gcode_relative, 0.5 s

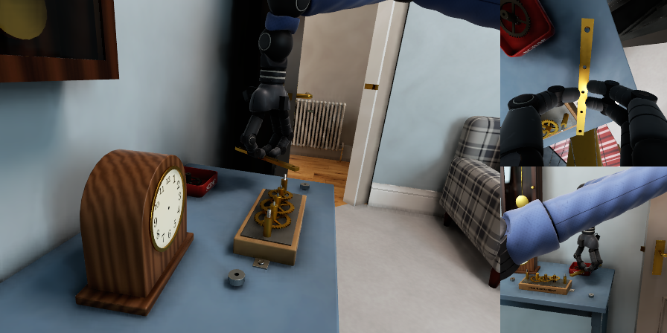R 695 -270 91, 1 0 -100, -37 -93 0, 8, tips 0 -17 159, 15 14 160, -15 14 161. Base. Camera 443 401 299, 38 -87 -32, -91 -42 7

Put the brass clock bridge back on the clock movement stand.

G91 G1 X-53.7 Y92.5 Z12.2 A0.3 B0.2 C-35.0 S0.0
